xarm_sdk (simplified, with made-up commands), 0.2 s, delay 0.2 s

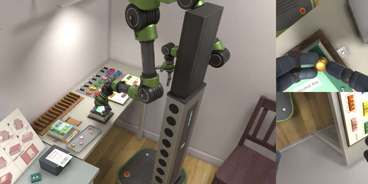R 189 -221 189, 41 0 -91, 91 0 41, 126, tips 0 -75 146, 12 74 147, -12 74 147. L 312 246 55, -1 -1 -100, 45 89 -1, 10, tips 0 14 128, 12 -13 130, -12 -13 130. Base. Camera -586 1140 1179, 47 -66 -59, -78 -62 8
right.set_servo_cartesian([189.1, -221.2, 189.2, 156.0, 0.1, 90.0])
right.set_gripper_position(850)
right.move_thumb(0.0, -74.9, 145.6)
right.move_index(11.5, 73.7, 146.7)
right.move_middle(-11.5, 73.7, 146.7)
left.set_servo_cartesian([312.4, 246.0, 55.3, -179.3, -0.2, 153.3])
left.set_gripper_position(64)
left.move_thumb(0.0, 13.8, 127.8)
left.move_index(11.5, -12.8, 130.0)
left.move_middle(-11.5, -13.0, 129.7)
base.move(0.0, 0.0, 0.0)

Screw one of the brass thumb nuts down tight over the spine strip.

right.set_servo_cartesian([189.2, -221.1, 189.2, 156.0, 0.1, 90.0])
right.move_index(11.5, 73.6, 146.8)
right.move_middle(-11.5, 73.6, 146.8)
left.set_servo_cartesian([313.6, 245.5, 54.1, -180.1, 0.0, 110.9])
left.set_gripper_position(0)
left.move_thumb(0.0, 10.4, 126.6)
left.move_index(11.5, -8.6, 128.2)
left.move_middle(-11.5, -9.7, 128.1)
